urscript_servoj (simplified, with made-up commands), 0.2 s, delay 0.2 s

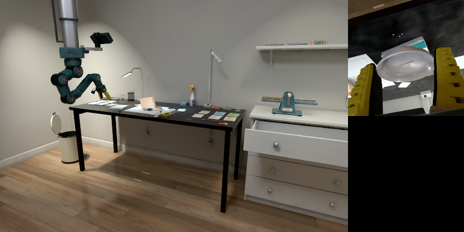R joints -37 -68 76 119 0 -99 0, 255 119 872, 37 29 -88, -61 79 0, 76. Torso joints 261. Base. Camera -115 -1994 1219, 45 86 -24, 89 -46 0
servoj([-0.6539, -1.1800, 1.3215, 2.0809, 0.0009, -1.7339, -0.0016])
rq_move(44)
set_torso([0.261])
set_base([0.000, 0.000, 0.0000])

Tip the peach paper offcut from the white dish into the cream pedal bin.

servoj([-0.6512, -1.1780, 1.3234, 2.0784, 0.0021, -1.7351, -0.0039])
rq_move(71)
set_base([-0.025, 0.033, -0.0006])
